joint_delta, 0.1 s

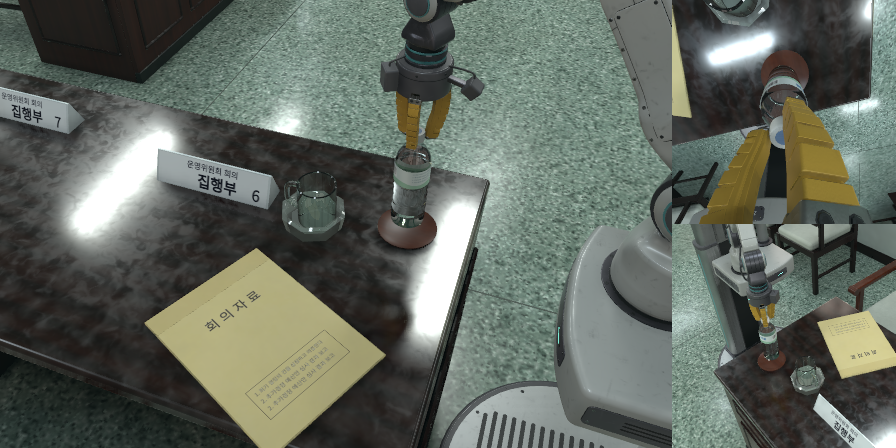R joints 24 32 100 48 -24, 452 -171 230, 0 0 -100, 0 -100 0, 27. Torso joints 504. Camera 295 645 844, 24 -66 -71, -94 -35 0

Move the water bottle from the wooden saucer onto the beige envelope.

R456503493504544492
